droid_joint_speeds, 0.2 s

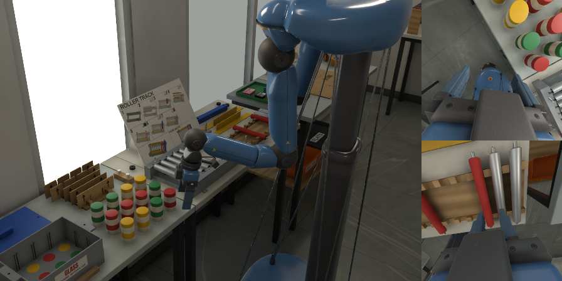R joints 51 16 84 0 -100 -44, 364 -568 95, 0 1 -100, -12 -99 -1, 33. L joints 40 -15 127 0 -103 -1, 302 401 148, 13 11 -99, 64 -77 0, 94. Torso joints 777. Base. Camera -411 1544 1081, 42 -78 -47, -88 -48 2

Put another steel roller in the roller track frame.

[0.16, 0.20, -0.28, 0.00, 0.09, -0.16, 0.65, 0.01, 0.00, -0.01, 0.00, 0.00, -0.01, 0.00, 0.000, 0.000, 0.000, 0.00]
